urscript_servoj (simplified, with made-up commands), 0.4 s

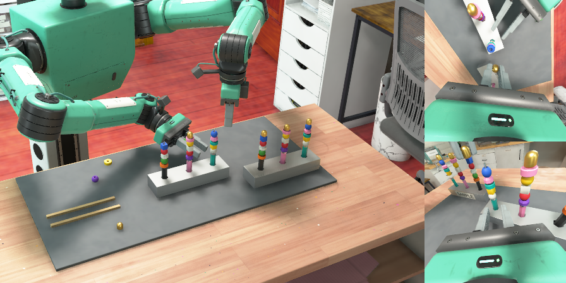R joints 95 19 -112 121 10 -83 -71, 596 24 77, 92 23 -31, 24 -97 -1, 27. L joints 108 21 -96 78 -74 94 -82, 654 72 181, 0 -1 -100, -65 76 -1, 15. Torso joints 675. Camera 1613 -985 1035, -58 60 -54, 70 71 4
right: servoj([1.6639, 0.3401, -1.9622, 2.1187, 0.1671, -1.4407, -1.2364])
right: rq_move(193)
left: servoj([1.8820, 0.3644, -1.6690, 1.3668, -1.2831, 1.6330, -1.4350])
left: rq_move(220)
set_torso([0.675])

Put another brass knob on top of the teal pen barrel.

right: servoj([1.6630, 0.3397, -1.9629, 2.1181, 0.1661, -1.4404, -1.2360])
left: servoj([1.9245, 0.3077, -1.6788, 1.3550, -1.2379, 1.6354, -1.1881])
left: rq_move(227)
